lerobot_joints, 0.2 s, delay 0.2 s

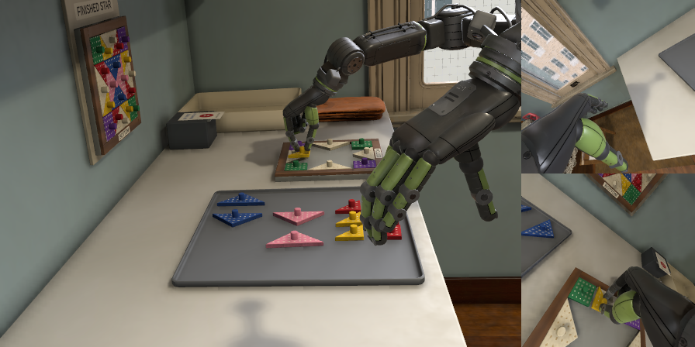R joints 85 81 -90 101 62 -57 47, 494 -469 816, 0 1 -100, 95 -32 0, 0, tips 15 35 125, 16 57 126, 7 44 65, -10 41 59, -21 40 53. L joints 69 59 -38 108 65 -96 35, 498 315 971, 0 0 -100, -100 0 0, 96, tips 15 12 123, 21 -106 124, 4 -106 125, -13 -107 122, -28 -104 102. Torso joints 288. Base. Camera 709 846 1223, -8 -94 -33, -99 11 -8
{"right_j1.pos": 84.5, "right_j2.pos": 81.3, "right_j3.pos": -90.1, "right_j4.pos": 100.8, "right_j5.pos": 62.1, "right_j6.pos": -56.8, "right_j7.pos": 47.5, "right_grip.pos": 0, "right_thumb_x.pos": 14.9, "right_thumb_y.pos": 35.2, "right_thumb_z.pos": 124.8, "right_index_x.pos": 15.8, "right_index_y.pos": 57.5, "right_index_z.pos": 126.0, "right_middle_x.pos": 6.5, "right_middle_y.pos": 43.6, "right_middle_z.pos": 65.5, "right_ring_x.pos": -9.6, "right_ring_y.pos": 41.2, "right_ring_z.pos": 58.6, "right_little_x.pos": -21.4, "right_little_y.pos": 40.4, "right_little_z.pos": 53.0, "left_j1.pos": 69.2, "left_j2.pos": 59.1, "left_j3.pos": -38.3, "left_j4.pos": 108.5, "left_j5.pos": 64.9, "left_j6.pos": -96.2, "left_j7.pos": 35.3, "left_grip.pos": 100, "left_thumb_x.pos": 15.0, "left_thumb_y.pos": 12.0, "left_thumb_z.pos": 123.1, "left_index_x.pos": 21.1, "left_index_y.pos": -105.6, "left_index_z.pos": 124.2, "left_middle_x.pos": 4.0, "left_middle_y.pos": -106.2, "left_middle_z.pos": 125.3, "left_ring_x.pos": -12.6, "left_ring_y.pos": -106.9, "left_ring_z.pos": 121.5, "left_little_x.pos": -28.1, "left_little_y.pos": -104.4, "left_little_z.pos": 102.2, "t1.pos": 287.6, "forward.pos": 0.0, "left.pos": 0.0, "turn_left.pos": 0.0}

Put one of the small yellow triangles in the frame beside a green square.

{"right_j1.pos": 83.6, "right_j2.pos": 81.1, "right_j3.pos": -90.5, "right_j4.pos": 100.2, "right_j5.pos": 61.3, "right_j6.pos": -55.4, "right_j7.pos": 47.8, "right_grip.pos": 0, "right_thumb_x.pos": 15.2, "right_thumb_y.pos": 43.7, "right_thumb_z.pos": 122.4, "right_index_x.pos": 17.0, "right_index_y.pos": 49.6, "right_index_z.pos": 123.9, "right_middle_x.pos": 6.5, "right_middle_y.pos": 43.5, "right_middle_z.pos": 65.2, "right_ring_x.pos": -9.7, "right_ring_y.pos": 40.8, "right_ring_z.pos": 58.7, "right_little_x.pos": -20.9, "right_little_y.pos": 39.9, "right_little_z.pos": 53.5, "left_j1.pos": 69.2, "left_j2.pos": 59.1, "left_j3.pos": -38.3, "left_j4.pos": 108.5, "left_j5.pos": 64.9, "left_j6.pos": -96.2, "left_j7.pos": 35.3, "left_grip.pos": 100, "left_thumb_x.pos": 15.0, "left_thumb_y.pos": 11.9, "left_thumb_z.pos": 123.1, "left_index_x.pos": 21.1, "left_index_y.pos": -105.6, "left_index_z.pos": 124.2, "left_middle_x.pos": 4.0, "left_middle_y.pos": -106.2, "left_middle_z.pos": 125.3, "left_ring_x.pos": -12.6, "left_ring_y.pos": -106.9, "left_ring_z.pos": 121.5, "left_little_x.pos": -28.2, "left_little_y.pos": -104.4, "left_little_z.pos": 102.2, "t1.pos": 287.6, "forward.pos": 0.0, "left.pos": 0.0, "turn_left.pos": 0.0}
